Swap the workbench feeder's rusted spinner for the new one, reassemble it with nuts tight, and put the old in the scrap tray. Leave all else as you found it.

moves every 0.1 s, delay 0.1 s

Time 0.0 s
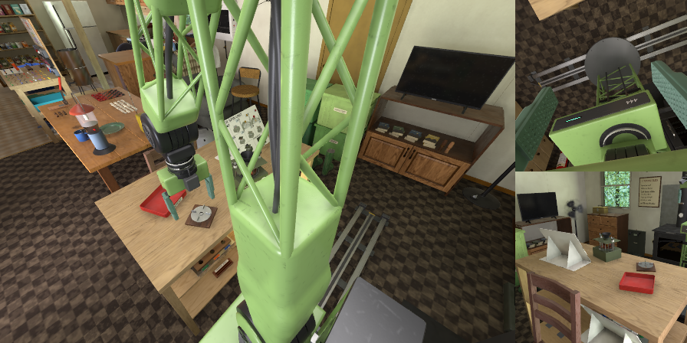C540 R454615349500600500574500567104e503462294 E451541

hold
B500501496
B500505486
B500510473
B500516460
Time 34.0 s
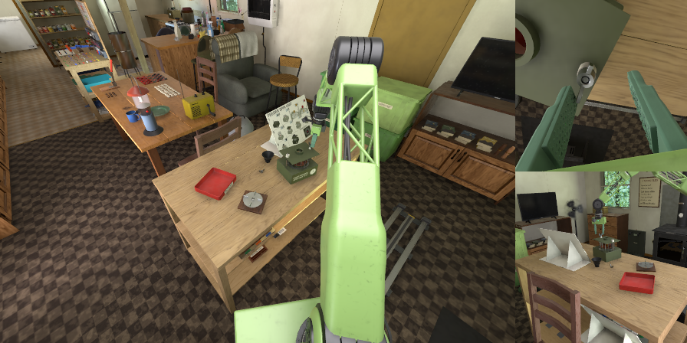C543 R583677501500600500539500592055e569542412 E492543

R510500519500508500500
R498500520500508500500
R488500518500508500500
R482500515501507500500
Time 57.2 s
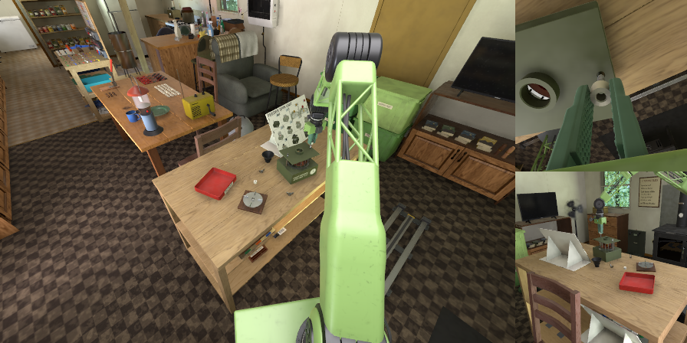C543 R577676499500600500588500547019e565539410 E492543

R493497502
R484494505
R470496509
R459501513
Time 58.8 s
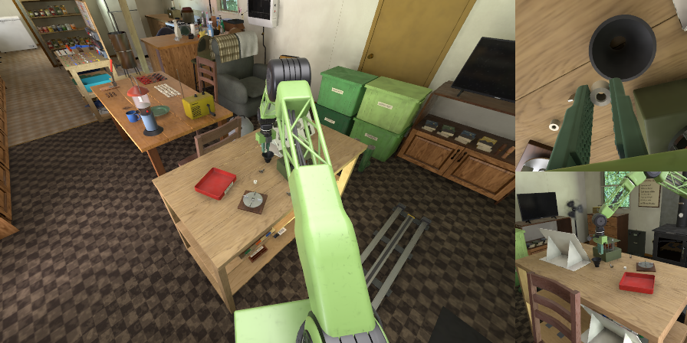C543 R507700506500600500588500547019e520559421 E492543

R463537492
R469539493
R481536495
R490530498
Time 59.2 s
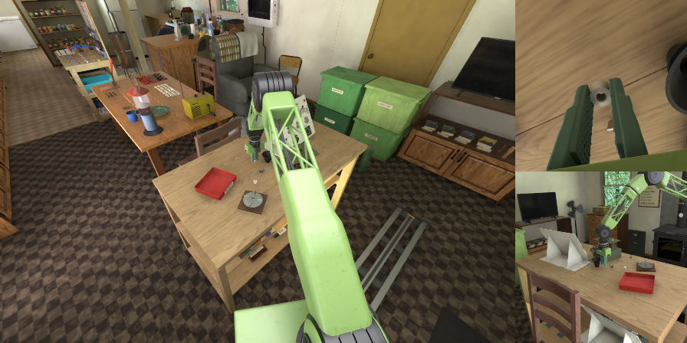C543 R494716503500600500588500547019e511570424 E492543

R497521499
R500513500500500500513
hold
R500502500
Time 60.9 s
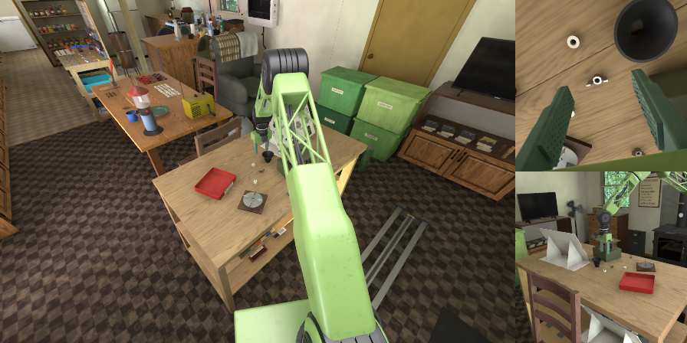C543 R509687499500600500588500547062e522546414 E492543

R540468492
R543473491
R547481490
R550490489
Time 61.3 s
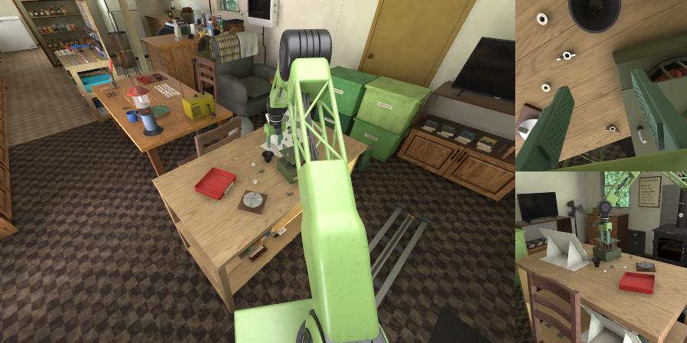C543 R528675495500600500588500547062e535535409 E492543

R551495490
R550497490
R548497490
R544498490
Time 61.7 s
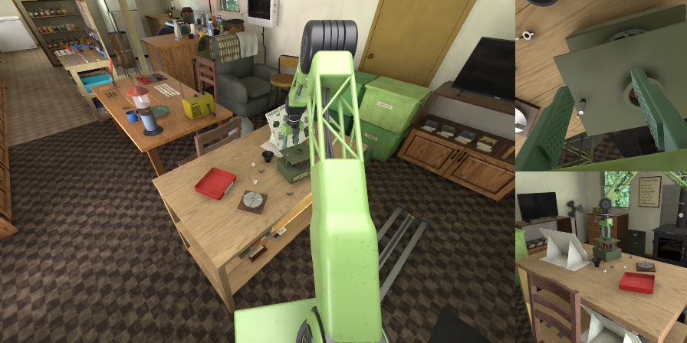C543 R550673491500600500588500547062e548531406 E492543

R530504494
R515509497
R505507499
hold
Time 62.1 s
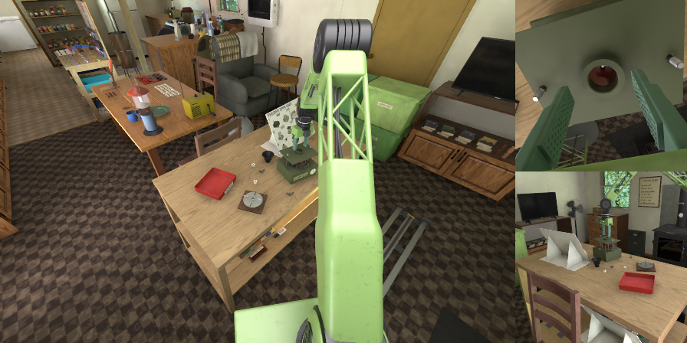C543 R559676489500600500588500547062e554532406 E492543

hold
hold
R500501500
hold
R500504500
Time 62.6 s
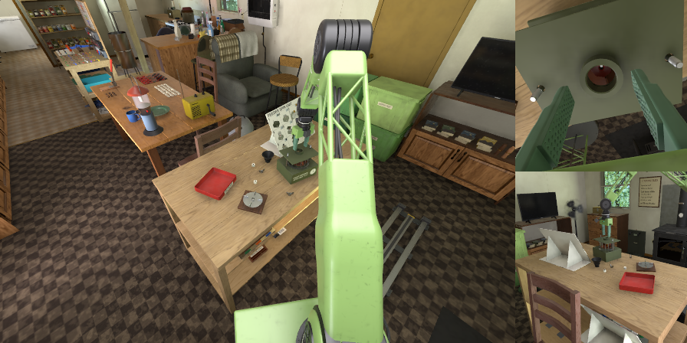C543 R559676489500600500588500547062e554532406 E492543

R500511500
R500516500
R500517500
R500512500
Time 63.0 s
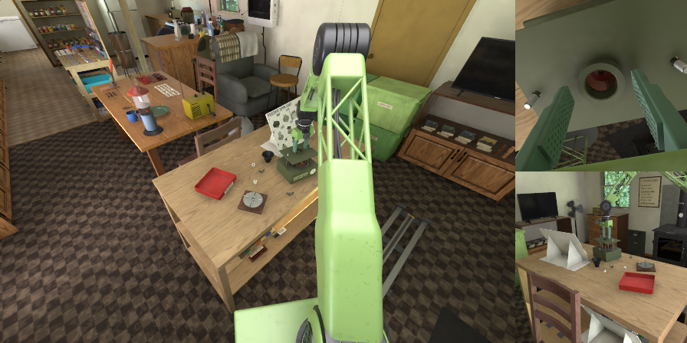C543 R559681489500600500588500547062e554535408 E492543

R500506500
hold
hold
R500500500500500500476
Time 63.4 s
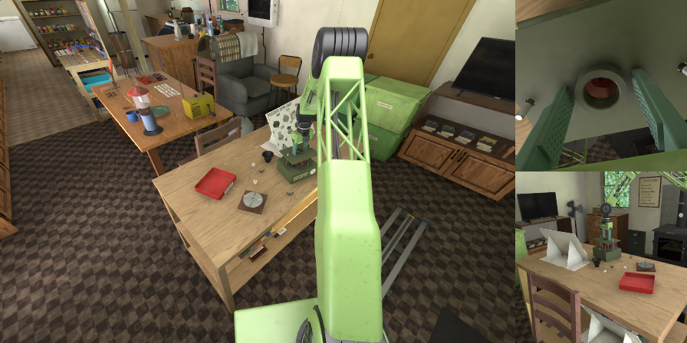C543 R559683489500600500588500547062e554536409 E492543

hold
hold
hold
hold
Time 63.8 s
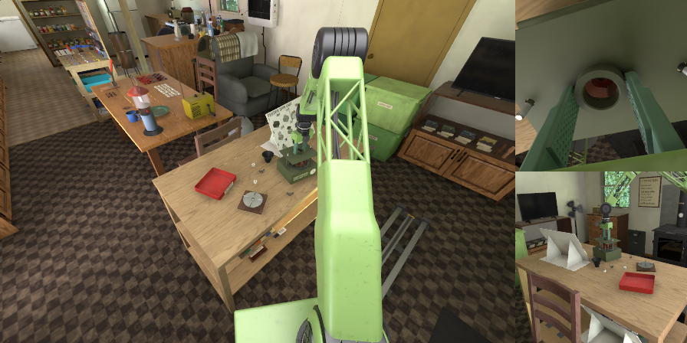C543 R559683489500600500588500547049e554536409 E492543

hold
R500497500
R500492500
R500486500
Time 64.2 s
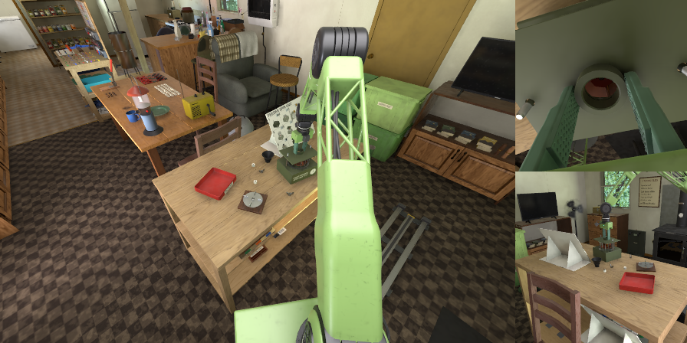C543 R559682489500600500588500547048e554535408 E492543

R500482500
R500482500
R500485500
R500490500
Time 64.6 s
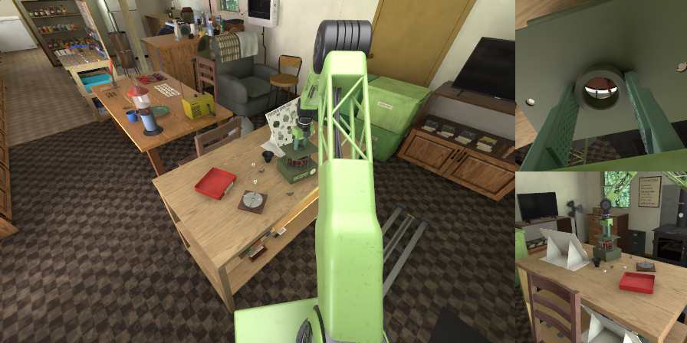C543 R559675489500600500588500547048e554531406 E492543

hold
hold
hold
R493496501
R484492502500499500500
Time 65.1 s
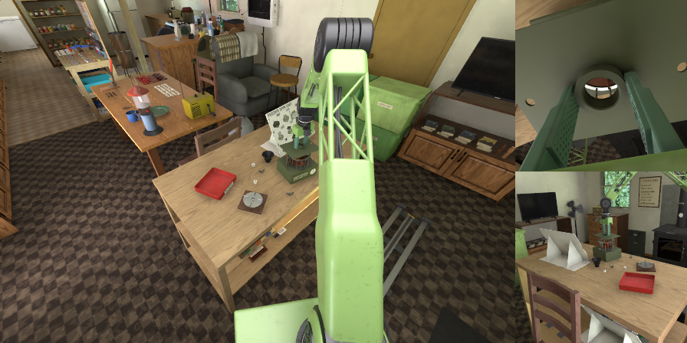C543 R559674489500600500588500547048e553530405 E492543

R469494504500497500500
R456498506500496500500
R449500508500496500500
R447499509500495500500
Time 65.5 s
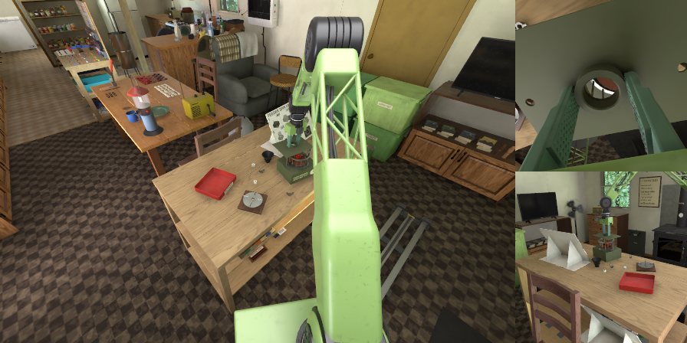C543 R544672491500600500586500551048e542531406 E492543

R447501510500494500500
R448506513500494500500
R451514514500495501500
R454521516501495501500
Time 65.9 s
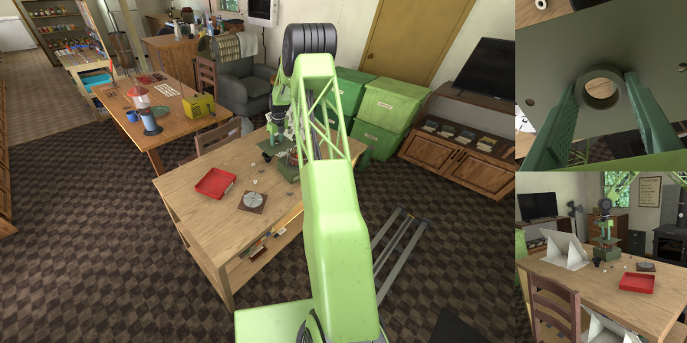C543 R520674496500600500581500558048e528537409 E492543

R456526517501494500500
R457526518500494500500
R457526519500494500500
R457526520500494500500
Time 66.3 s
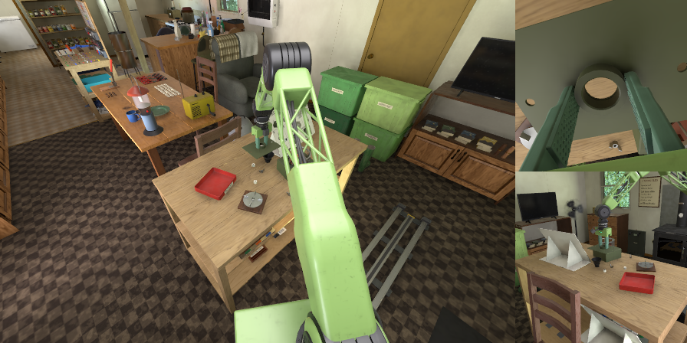C543 R501685504500600500576500565048e515551416 E492543

R458526521501495500500
R459526522501495501500
R461528523501495501500
R463531524500496500500
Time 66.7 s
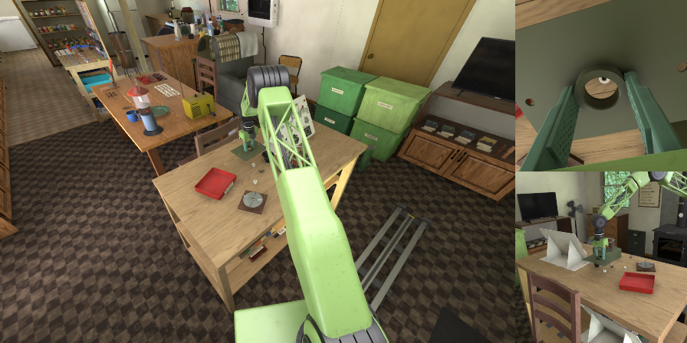C543 R482697513500600500570500571048e504570422 E492543

R467535523500497500500
R471537520501498500500
R482534513
R491529507501499501500
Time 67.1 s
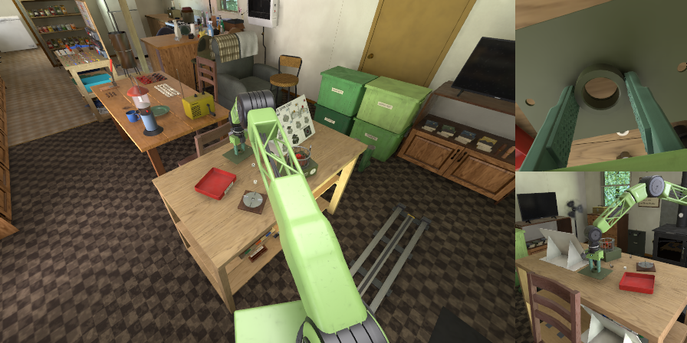C543 R468713522500600500567500574048e496592427 E492543

R498520503
R500513501500500500514
R500505500
R500501500
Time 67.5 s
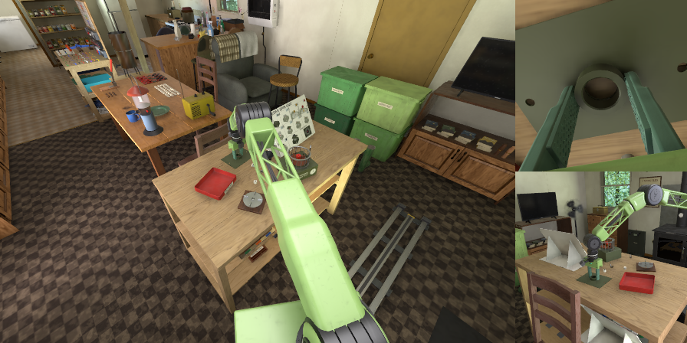C543 R467721523500600500567500575055e496598429 E492543

hold
hold
hold
hold
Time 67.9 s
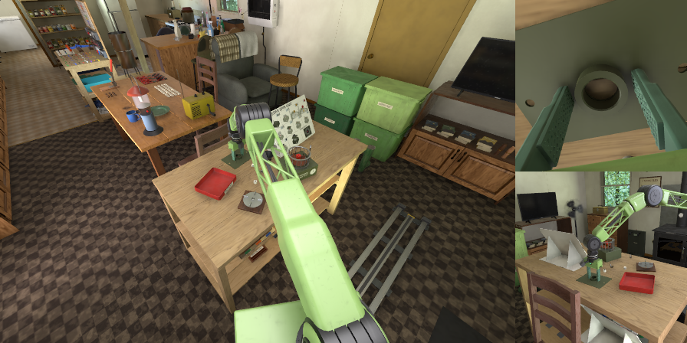C543 R467721523500600500567500575062e496598429 E492543

R500491500
R503482499500500500522
R512473495500501500500
R523470491500502500500
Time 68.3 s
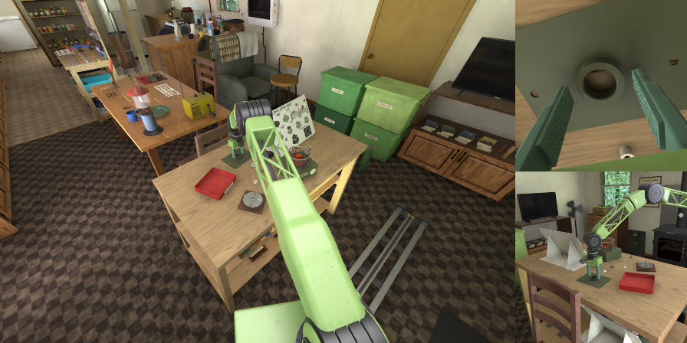C543 R469714522500600500567500574073e497591428 E492543

R534471488500503500500
R541474484500504500500
R543478483499504500500
R544477483499505500500
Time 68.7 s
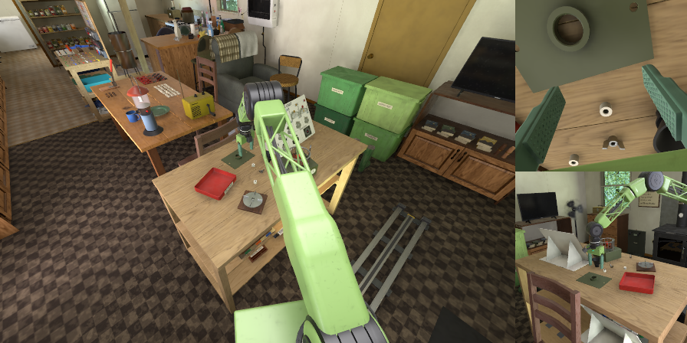C543 R486702516500600501571500570084e508572424 E492543

R544478484500505500500
R544478484500505500500
R543478483499505500500
R543478484499506499500
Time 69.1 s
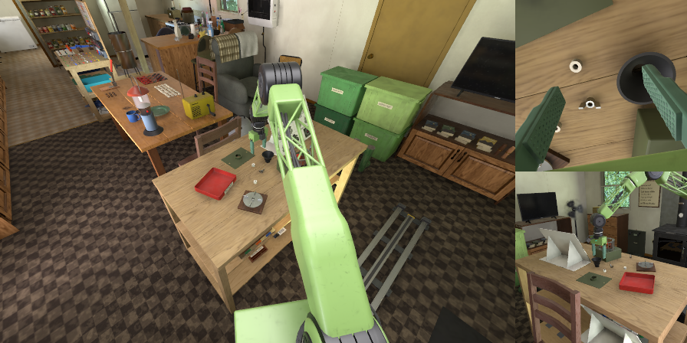C543 R506693509499600501576500565084e520557420 E492543

R544477484499506499500
R544477484500506500500
R544478483500505500500
R543479483499505500500
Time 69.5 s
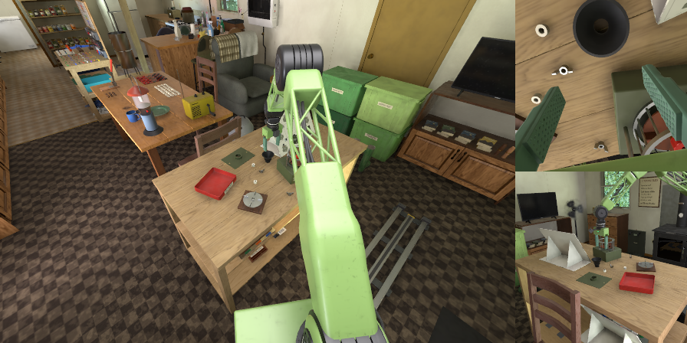C543 R525683502500600501582500558084e532544414 E492543

R543479484499506500500
R544479484500505500500
R545482483500504500500
R545488483499504499500
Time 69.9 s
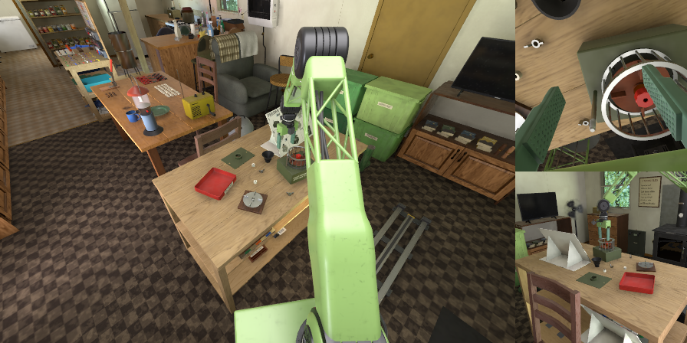C543 R545674495499600501586500551084e545534408 E492543

R541502484499504499500
R534512487500503500500
R520518493
R507517498
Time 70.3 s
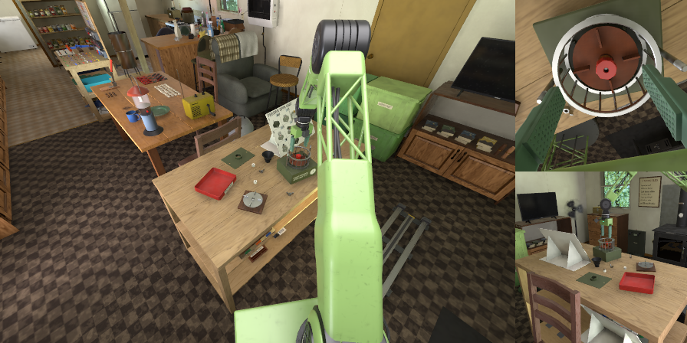C543 R559678489499600501588500547084e553533407 E492543

R501510499
hold
hold
hold
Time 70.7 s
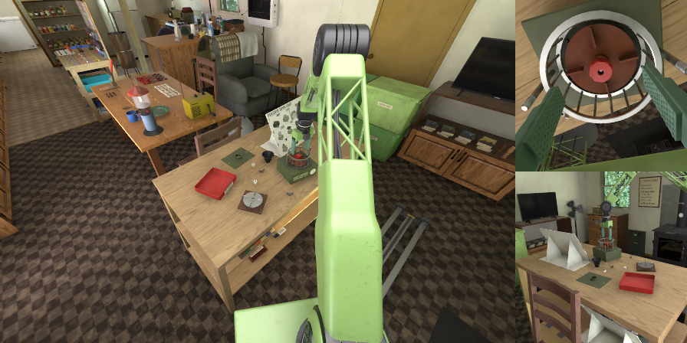C543 R559680489500600500588500547084e554534408 E492543

hold
hold
R499508501
R499515501
R500518500
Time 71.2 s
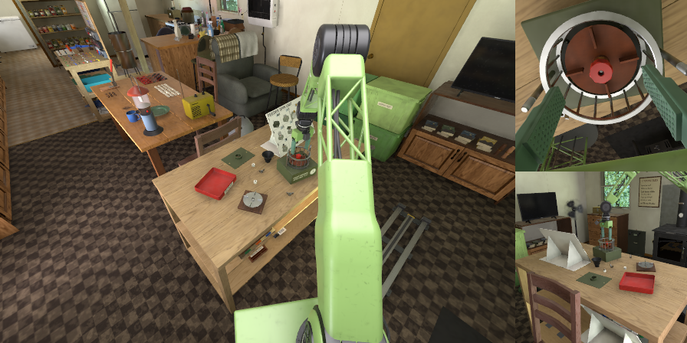C543 R559682489500600500588500547084e554536409 E492543

R500515499500500500517
R500509500
hold
hold
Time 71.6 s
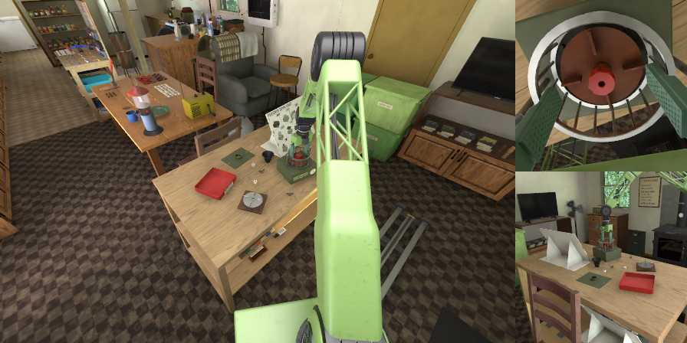C543 R559688489500600500588500547098e554539411 E492543

R500498500
R500492500
R500482500
R500470500
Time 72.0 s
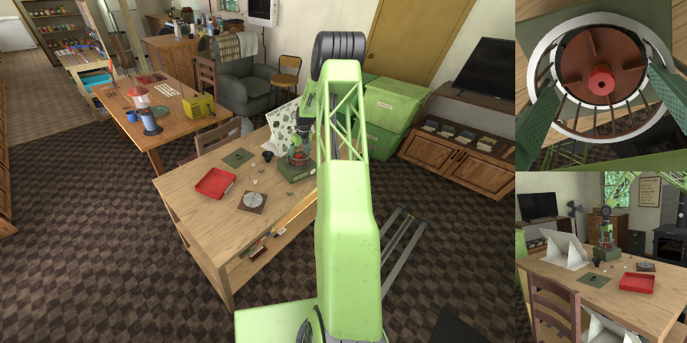C543 R559685489500600500588500547098e554537409 E492543

R500461500
R500459499
R500460500
R500469500
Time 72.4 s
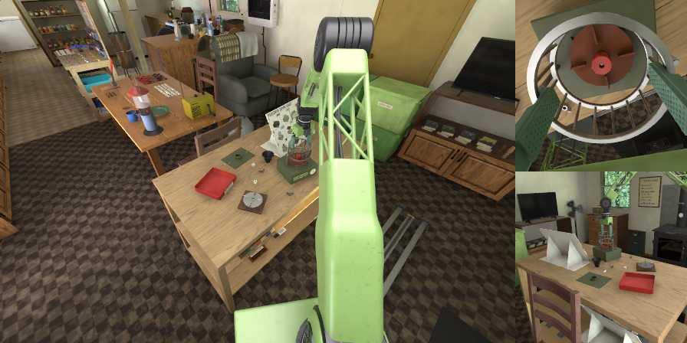C543 R559669489500600500588500547098e553527402 E492543

R500479500
R500491500
R500497501
hold
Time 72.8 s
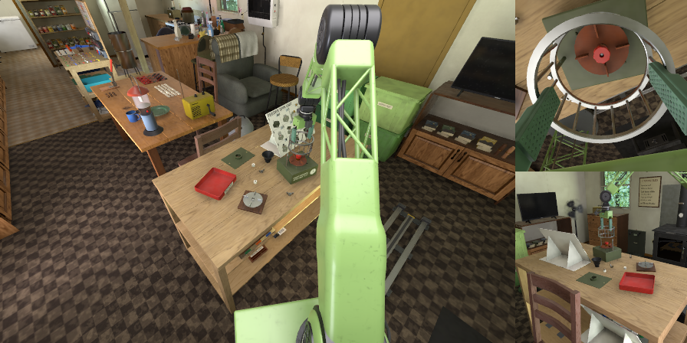C543 R559662489500600500588500547098e553524400 E492543

hold
R505495504
R510493511
R519495520
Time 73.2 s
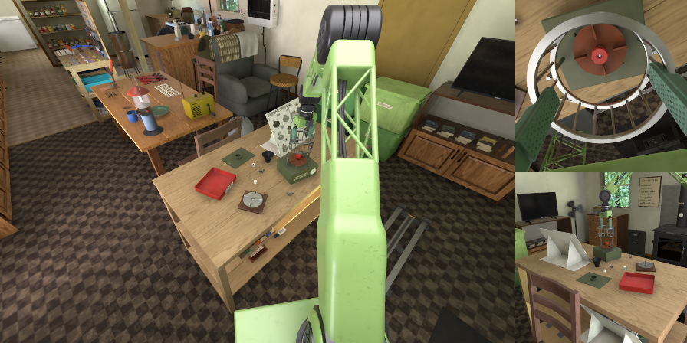C543 R561660491500600500588500547098e554525401 E492543

R527499530
R533500536
R535500537
R534501537
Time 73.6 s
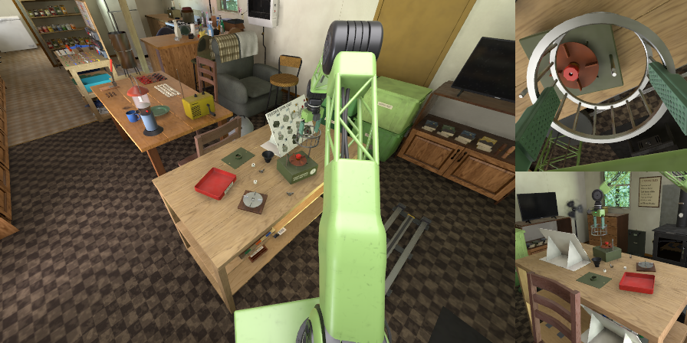C543 R575659506500600500588500547098e562536408 E492543

R533505537
R529518532
R523532525
R516542518
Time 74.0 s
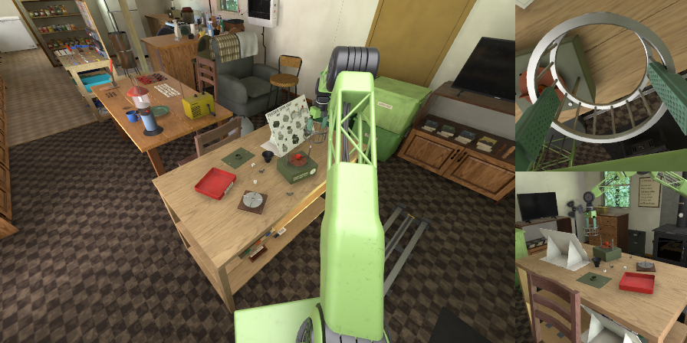C543 R587667520500600500588501547098e570553418 E492543

R511547513
R509549510
R509549510
R509548510
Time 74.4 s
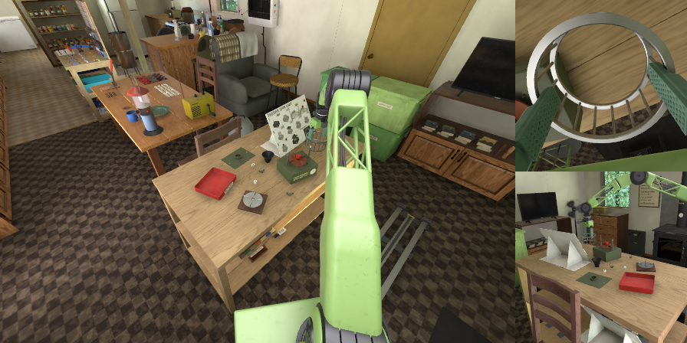C543 R592688525500600500588500547098e574570425 E492543

R508546509
R505538506
R503529503
R501518501
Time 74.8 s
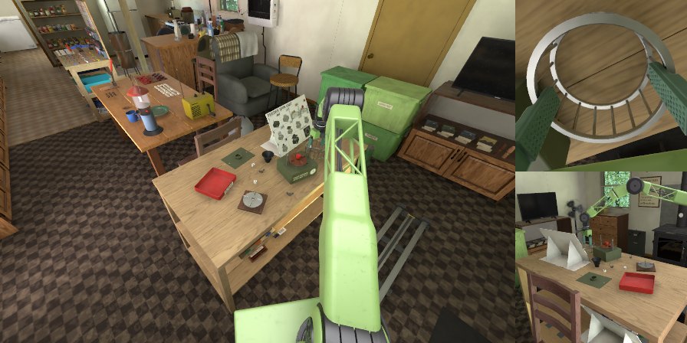C543 R595706528500600500588500547098e576584430 E492543

R500511499
R500504499
hold
R500501500500500500490
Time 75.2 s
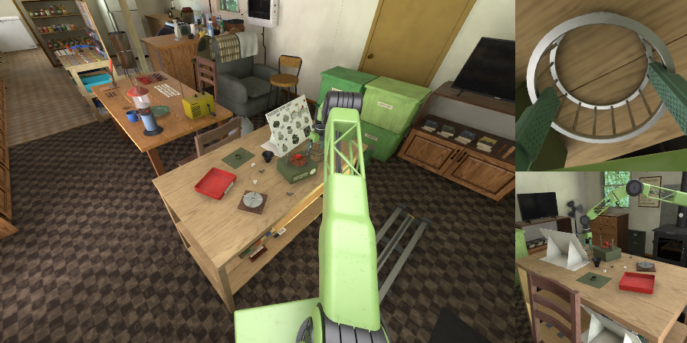C543 R595708528500600500588500547098e576586430 E492543

R500501500500500500490
R500501500500500500490
R500500500500500500496
hold
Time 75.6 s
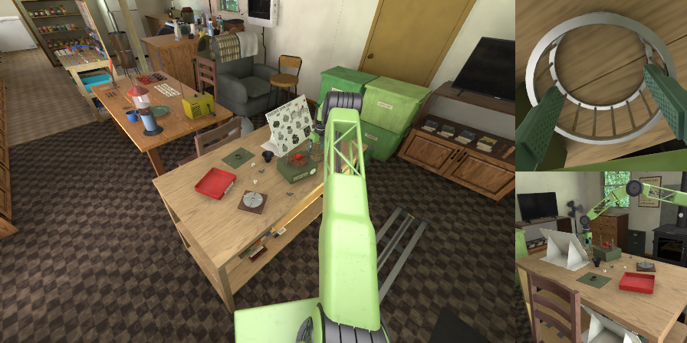C543 R595709528500600500588500547084e576586430 E492543

hold
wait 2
R499491500500501500500
R497482500500503500460
R487473498500512500460
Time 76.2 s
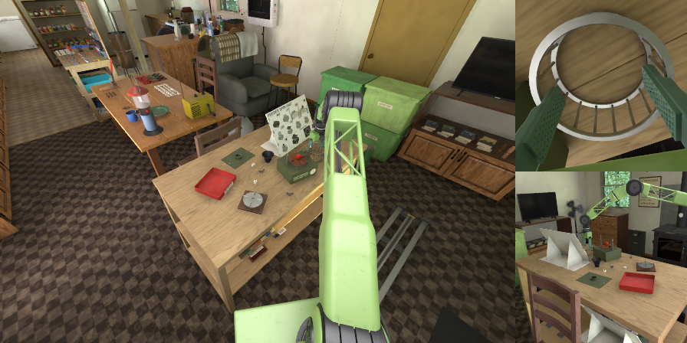C543 R594705528500600500589500546083e575584429 E492543

R476472497500522500460
R468475496500530500463
R466481494500535500500
R471486492499537500500
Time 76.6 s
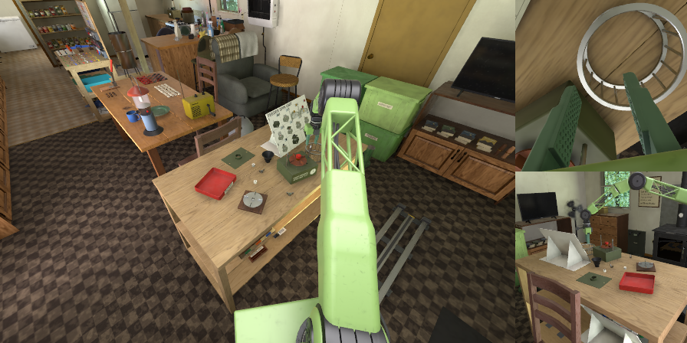C543 R582694526500600501600500504036e567572427 E492543

R475488489499537500500
R480490488500537500500
R482490487500537500500
R484491487500537501500
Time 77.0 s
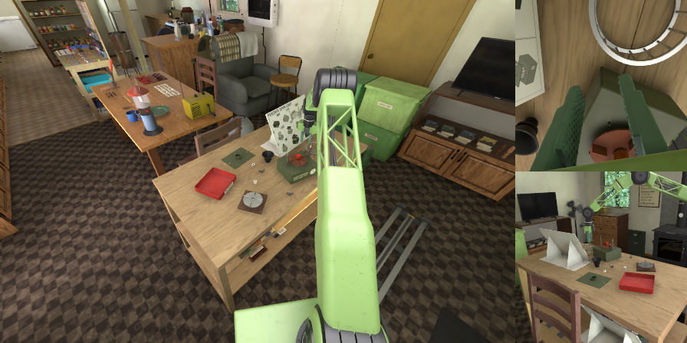C543 R572689521500600500586500449036e561563424 E492543

R484491487500537501500
R485492486500537500500
R485491485500537500500
R486492483499537500500
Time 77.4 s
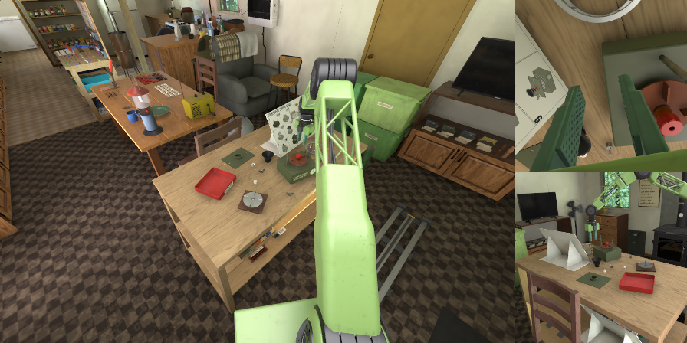C543 R565686514500600501545501411036e557555420 E492543

R488491480499537500500
R490492476500537500500
R493491472500537500500
R495492468500537501500
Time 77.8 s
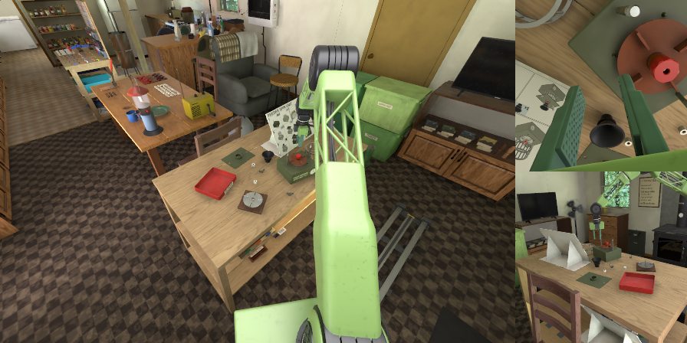C543 R561682504500600500490500401036e555545415 E492543

R496493467500537501500
R497499468499535500500
R497506473499530500500
R498513484500518500500
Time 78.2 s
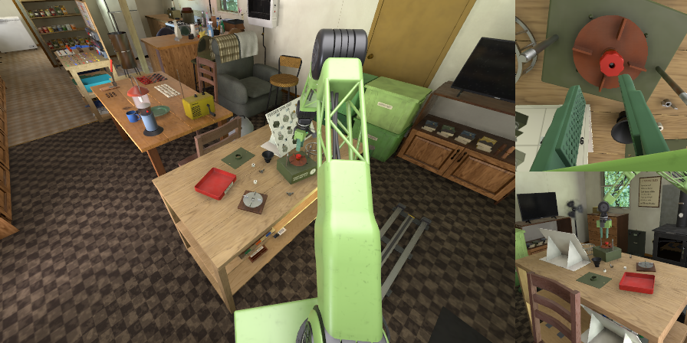C543 R559682490500600500441500419036e554536409 E492543

R500515494500507500500
R500511499499501500500
hold
hold
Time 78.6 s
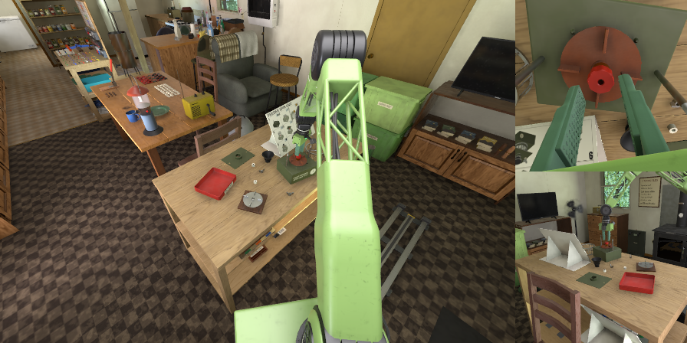C543 R559686489500600500436500423036e554538410 E492543

hold
hold
hold
R500507500
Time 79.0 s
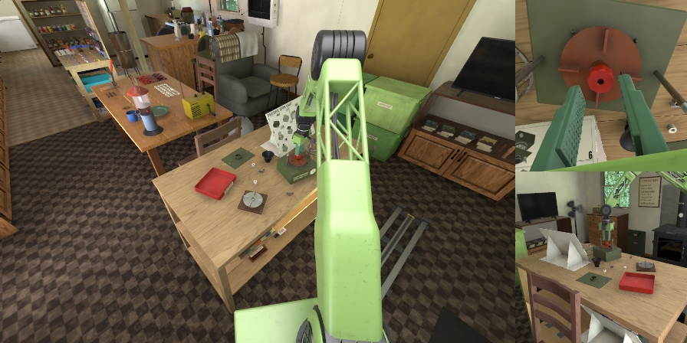C543 R559686489500600500437500423036e554538410 E492543

R500515500
R501518500
R501516500
R500509500
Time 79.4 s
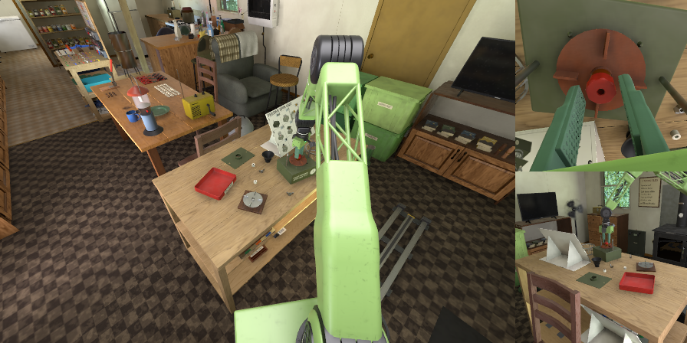C543 R559693489500600500437500423036e554542413 E492543

hold
hold
R500500500500500500479
hold
